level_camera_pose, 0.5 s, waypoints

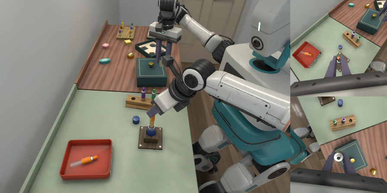R 93 506 798, 0 100 0, -85 0 53, 32. L 42 502 476, -36 87 35, 70 0 71, 16. Base. Camera 654, 2 67 74, 100 -3 0
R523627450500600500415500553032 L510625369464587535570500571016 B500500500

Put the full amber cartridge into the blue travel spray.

R523627450500600500415500553023 L510637369464587535570500571010
